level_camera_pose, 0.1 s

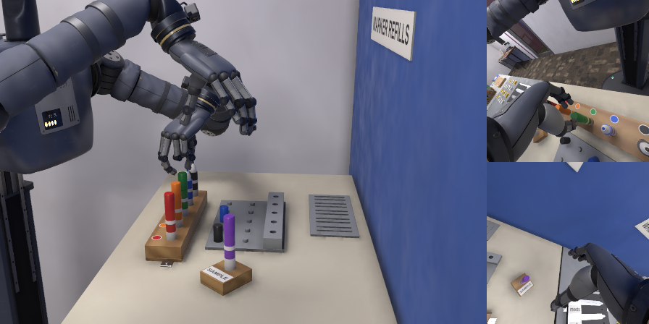R -45 194 820, 0 100 0, 92 0 -39, 96, tips 15 -12 123, 21 106 124, 4 106 125, -13 107 122, -28 104 102. L -146 360 1098, -1 100 0, 75 1 66, 30, tips 15 -25 125, 24 -69 126, 6 -69 126, -9 -40 66, -22 -39 59. Base. Camera 517, 0 31 95, 100 1 0
R489548455500600500592500461096t500500500i500500500m500500500r500500500l500500500 L463590524499600500575501566030t500500500i500500500m500500500r500500500l500500500 B500500500

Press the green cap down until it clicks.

L461589523498600500575501566030
